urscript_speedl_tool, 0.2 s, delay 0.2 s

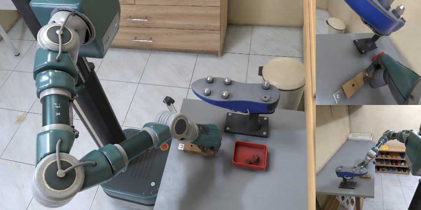R 24 860 486, -2 100 -1, 97 2 25, 4, tips 15 33 124, 15 61 126, 6 44 69, -10 40 61, -21 40 55. Base. Camera 896, -12 78 61, 99 16 0

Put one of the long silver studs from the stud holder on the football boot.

speedl(in_tool([0.000, 0.000, -0.028, 0.00, 0.00, 0.00]), a=5)
rq_move(255)
set_thumb([0.000, 0.000, 0.000])
set_index([0.000, 0.000, 0.000])
set_middle([0.000, 0.000, 0.000])
set_ring([0.000, 0.000, 0.000])
set_little([0.000, 0.000, 0.000])
set_base([0.000, 0.000, 0.00])
